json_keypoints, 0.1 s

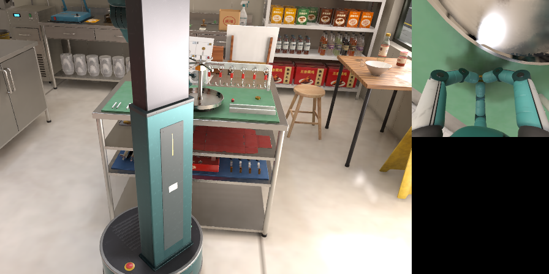R 339 -497 824, 0 0 -100, 32 95 0, 10, tips 0 -12 137, 12 7 137, -12 7 136. Base. Camera -1051 719 1558, 61 -63 -49, -70 -71 4
{"arm": {"points": [338.6, -496.1, 943.8, 334.1, -510.7, 823.8, 343.7, -482.5, 823.7], "thumb": [0.0, -12.3, 136.7], "index": [11.8, 6.8, 136.9], "middle": [-11.9, 6.9, 136.4]}, "base": [0.0, 0.0, 0.000]}

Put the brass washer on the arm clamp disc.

{"arm": {"points": [338.8, -496.4, 944.6, 335.8, -506.2, 824.7, 342.3, -487.2, 824.6], "thumb": [0.0, -9.4, 134.6], "index": [7.4, 4.4, 133.6], "middle": [-7.5, 4.4, 133.3]}, "base": [0.2, 0.0, 0.000]}
